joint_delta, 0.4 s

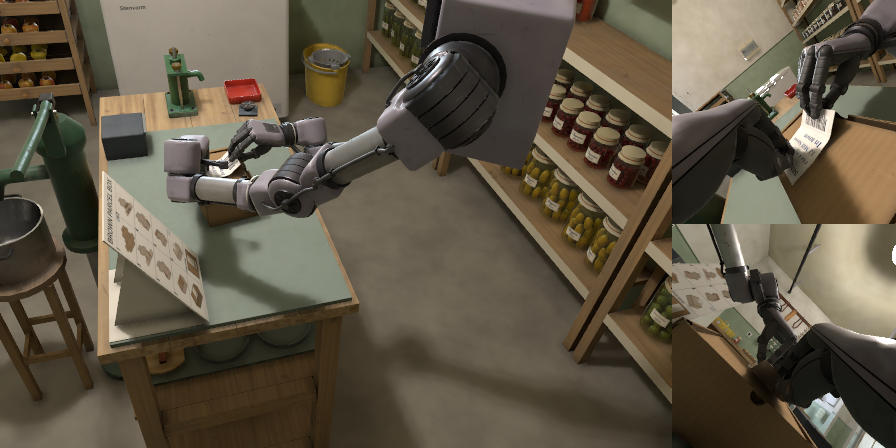R joints 10 4 56 -62 53 45, 574 -126 913, 67 49 -55, 28 51 81, 0, tips 16 37 123, 20 48 124, 5 45 124, -12 43 56, -28 40 51. L joints 38 -9 35 -127 54 93, 621 -62 905, 14 -30 -94, -39 86 -33, 0, tips 14 -40 123, 21 -49 125, 5 -49 124, -11 -51 122, -29 -52 110. Torso joints 549. Base. Camera -22 905 1726, 22 -72 -66, -94 -34 6

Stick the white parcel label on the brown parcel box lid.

Rt502520492i499490495m500490494r500500500l500500500 L540502406540471441500t500499499i500499500m500500500r500500500l500500500 B500500500
